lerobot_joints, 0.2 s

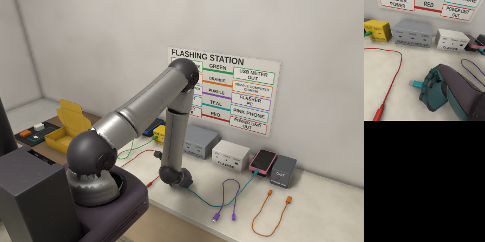R joints 7 72 2 118 -18 -52 34, 466 56 936, 9 45 -89, 97 -25 -3, 0, tips 18 39 106, 19 54 107, 7 44 68, -9 40 60, -21 40 54. Torso joints 935. Base. Camera -258 -480 1723, 73 50 -47, 56 -83 -2
{"j1.pos": 7.1, "j2.pos": 71.5, "j3.pos": 2.3, "j4.pos": 118.3, "j5.pos": -18.5, "j6.pos": -51.8, "j7.pos": 34.0, "grip.pos": 0, "thumb_x.pos": 17.7, "thumb_y.pos": 38.9, "thumb_z.pos": 106.1, "index_x.pos": 19.2, "index_y.pos": 54.5, "index_z.pos": 107.3, "middle_x.pos": 6.7, "middle_y.pos": 43.5, "middle_z.pos": 68.1, "ring_x.pos": -9.4, "ring_y.pos": 40.1, "ring_z.pos": 60.2, "little_x.pos": -21.0, "little_y.pos": 39.6, "little_z.pos": 54.3, "t1.pos": 935.2, "forward.pos": 0.0, "left.pos": 0.0, "turn_left.pos": 0.0}

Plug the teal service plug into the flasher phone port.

{"j1.pos": 7.3, "j2.pos": 68.7, "j3.pos": 2.5, "j4.pos": 120.1, "j5.pos": -18.7, "j6.pos": -50.9, "j7.pos": 34.3, "grip.pos": 0, "thumb_x.pos": 17.9, "thumb_y.pos": 42.1, "thumb_z.pos": 103.9, "index_x.pos": 19.1, "index_y.pos": 51.1, "index_z.pos": 106.1, "middle_x.pos": 6.7, "middle_y.pos": 43.5, "middle_z.pos": 65.1, "ring_x.pos": -9.4, "ring_y.pos": 41.1, "ring_z.pos": 57.2, "little_x.pos": -21.0, "little_y.pos": 40.6, "little_z.pos": 52.3, "t1.pos": 935.3, "forward.pos": 0.0, "left.pos": 0.1, "turn_left.pos": 0.0}
